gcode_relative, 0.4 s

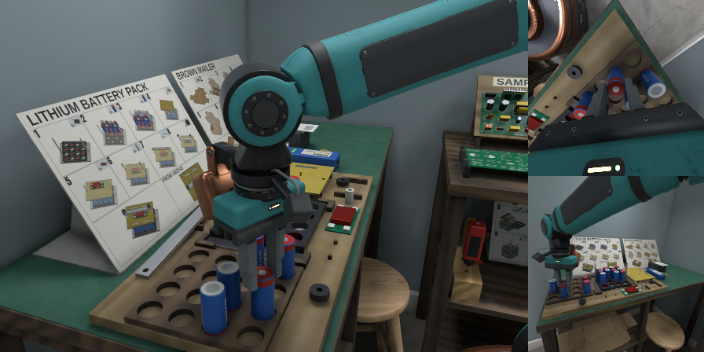R 496 307 893, 0 0 -100, 38 92 0, 31. Camera 289 711 1217, 42 -83 -38, -90 -45 -1

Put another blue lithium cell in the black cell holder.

G91 G1 X-0.8 Y0.6 Z62.1 A0.0 B0.0 C0.0 S23.9
